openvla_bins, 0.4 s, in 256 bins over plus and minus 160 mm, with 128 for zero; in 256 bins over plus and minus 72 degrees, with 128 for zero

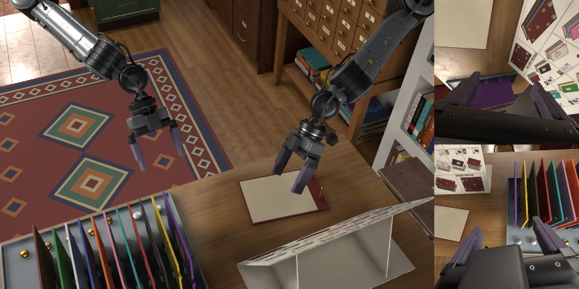R -136 36 1127, 33 94 12, -85 35 -38, 94. L 178 88 1140, -40 89 24, 35 39 -85, 94. Base. Camera 1081, -2 -68 -73

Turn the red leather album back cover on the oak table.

128 128 128 128 128 128 255 187 96 175 152 135 137 255 128 128 128
